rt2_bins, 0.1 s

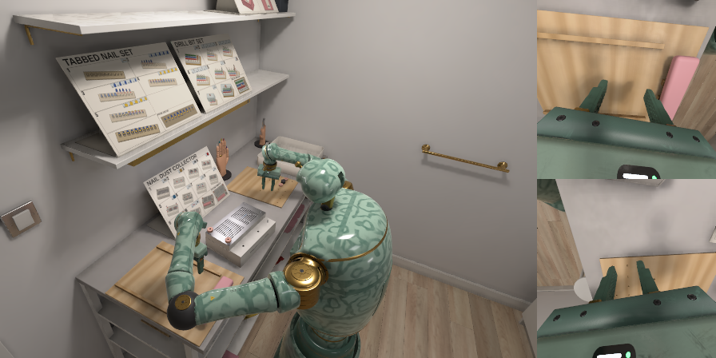R 485 -362 125, 0 0 -100, 98 20 0, 36. L 517 211 106, 1 0 -100, -99 13 -1, 64. Base. Camera 12 754 971, 33 -77 -55, -90 -43 7

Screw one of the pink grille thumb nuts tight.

0 128 110 124 128 128 138 172 128 128 128 128 128 128 106 128 128 128
